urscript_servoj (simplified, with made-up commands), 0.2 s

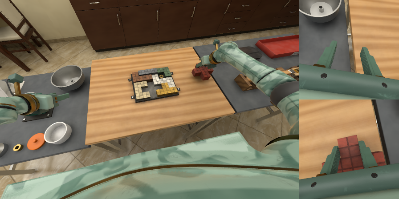R joints 46 52 -45 71 74 -62 -152, 600 -460 67, 52 -1 -85, -1 -100 0, 40. L joints 77 81 -98 127 45 -45 -111, 465 327 156, 68 -17 -71, -25 -97 -1, 50. Torso joints 374. Base. Camera 120 -14 574, 50 -10 -86, -20 -98 0
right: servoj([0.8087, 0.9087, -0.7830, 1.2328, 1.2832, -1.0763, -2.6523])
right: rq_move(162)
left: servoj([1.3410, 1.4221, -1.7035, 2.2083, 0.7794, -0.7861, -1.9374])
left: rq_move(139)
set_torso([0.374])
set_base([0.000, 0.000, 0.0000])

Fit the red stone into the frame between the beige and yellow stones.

right: servoj([0.8122, 0.9108, -0.7825, 1.2361, 1.2893, -1.0856, -2.6495])
right: rq_move(198)
left: servoj([1.3399, 1.4234, -1.7039, 2.2086, 0.7775, -0.7841, -1.9374])
